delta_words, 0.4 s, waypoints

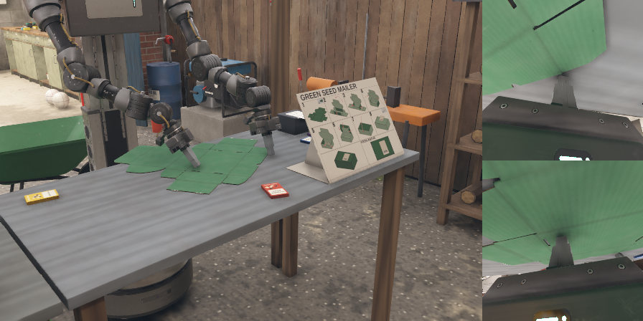R -168 556 1506, 54 83 -16, 29 0 96, 0. L 98 559 1623, 20 94 -29, 82 0 57, 0. Base. Camera 574, -1 34 94, 100 2 0

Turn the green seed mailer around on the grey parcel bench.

R down 2 tipaway 0 open 1 L left 28 down 1 away 45 tipnear 1 open 1 B500500501
